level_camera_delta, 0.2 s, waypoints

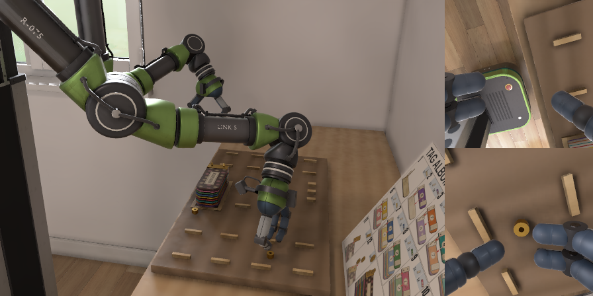R 106 528 784, 0 100 0, 45 0 89, 22, tips 0 -20 129, 12 19 131, -12 19 131. L -37 451 1356, 0 100 0, 84 0 -55, 53, tips 0 36 133, 12 -35 134, -12 -35 134. Base. Camera 583, 0 37 93, 100 -1 0

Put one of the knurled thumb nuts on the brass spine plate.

R500524500500500500498t500502500i500498500m500498500 L500500500t500500500i500500500m500500500 B500500500
